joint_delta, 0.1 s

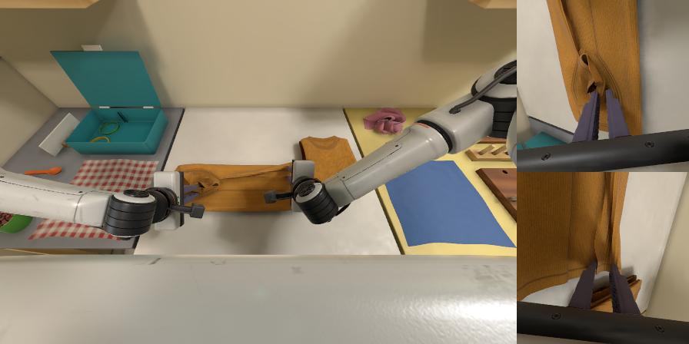R joints 92 22 -132 127 -158 81 38, 449 -111 832, 71 0 -71, 71 -1 71, 24. L joints 85 54 -124 143 -159 76 15, 379 203 838, 56 -1 -83, -83 0 -56, 12. Torso joints 367. Base. Head 0 57. Camera 140 0 1322, 54 0 -84, 0 -100 0

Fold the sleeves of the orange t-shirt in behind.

R504502502503504501498505 L510502506500525495490512 B500500500
